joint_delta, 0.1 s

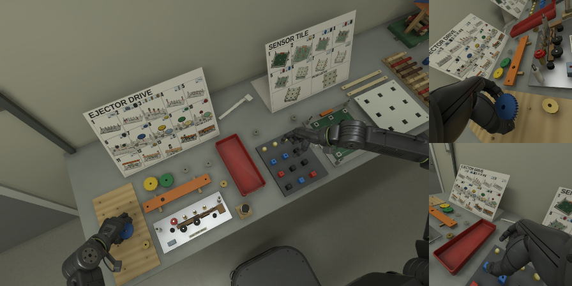R joints 98 60 -96 110 89 -43 51, 537 -138 162, -9 49 -87, 98 20 1, 31, tips 13 10 105, 12 70 105, 5 37 62, -8 34 55, -18 33 50. L joints 103 75 -113 72 127 -55 -53, 533 474 74, 0 -1 -100, -79 62 -1, 46, tips 12 -9 104, 20 -67 105, 5 -67 105, -9 -35 47, -18 -35 43. Torso joints 645. Base. Camera 343 233 940, 37 -17 -91, -42 -91 0

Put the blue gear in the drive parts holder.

R501500501500502498499501t500500500i500500500m500500499r500500500l500500500 L458481470465555547435485t501485498i499508499m500507499r500500500l500500500 T499 B500500500
